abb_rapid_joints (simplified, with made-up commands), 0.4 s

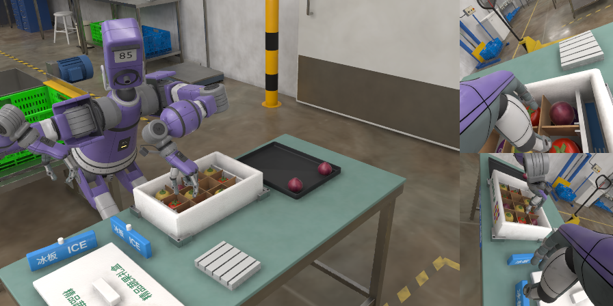R joints 145 99 -76 109 122 -93 -32, 359 -390 233, 0 0 -100, 62 78 0, 32, tips 15 23 124, 21 70 126, 4 70 126, -13 70 122. L joints 135 5 -96 96 65 -98 116, 534 -73 103, 4 -6 -100, -90 -44 -1, 32, tips 15 -14 125, 15 -79 126, 7 -43 74, -10 -40 66. Torso joints 300. Base. Camera 1586 -831 905, -66 60 -46, 69 72 -4
T_ROB_R: MoveAbsJ [144.7,98.8,-75.8,108.8,121.6,-92.7,-31.8], v10, fine, tool0;
T_ROB_R: g_MoveTo 32.2;
T_ROB_R: Set_thumb [15.1,22.9,124.5];
T_ROB_R: Set_index [21.4,69.8,125.8];
T_ROB_R: Set_middle [4.0,70.4,125.6];
T_ROB_R: Set_ring [-13.1,70.4,121.8];
T_ROB_L: MoveAbsJ [134.9,5.5,-95.7,96.3,64.6,-97.6,116.4], v10, fine, tool0;
T_ROB_L: g_MoveTo 31.6;
T_ROB_L: Set_thumb [14.6,-14.4,125.0];
T_ROB_L: Set_index [15.3,-78.6,125.6];
T_ROB_L: Set_middle [6.5,-43.5,73.9];
T_ROB_L: Set_ring [-9.9,-40.1,65.8];
Set_torso [299.7];
Set_base [0.0,0.0,0.0];

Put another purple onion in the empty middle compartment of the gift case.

T_ROB_R: MoveAbsJ [144.7,98.8,-75.8,108.7,121.7,-92.7,-31.9], v10, fine, tool0;
T_ROB_R: g_MoveTo 32.4;
T_ROB_R: Set_thumb [15.3,22.9,124.5];
T_ROB_R: Set_index [21.3,69.8,125.8];
T_ROB_R: Set_middle [4.0,70.5,125.6];
T_ROB_R: Set_ring [-13.1,70.5,121.8];
T_ROB_L: MoveAbsJ [134.1,-4.2,-96.8,78.6,67.6,-103.4,123.3], v200, fine, tool0;
T_ROB_L: g_MoveTo 31.1;
T_ROB_L: Set_thumb [14.8,-14.6,125.0];
T_ROB_L: Set_index [15.3,-78.7,125.7];
T_ROB_L: Set_middle [6.6,-43.4,73.2];
T_ROB_L: Set_ring [-9.9,-40.0,65.9];
Set_base [0.2,-0.2,0.0];
